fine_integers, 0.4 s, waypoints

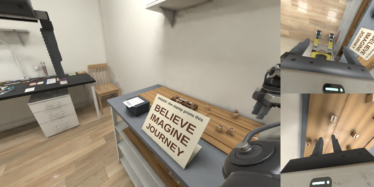R 68 -756 92, 0 0 -100, -50 86 0, 28. L 341 5 356, 0 0 -100, 0 -100 0, 110. Base. Camera 112 -57 397, 71 -56 -43, -62 -78 0
6800,-75624,9236,8193,-30296,1,2792,34145,513,35602,31414,6,6,11000,0,0,0

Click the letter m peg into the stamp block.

4774,-73758,9442,6209,-30846,410,3192,34122,515,35611,31414,6,0,11000,0,0,0
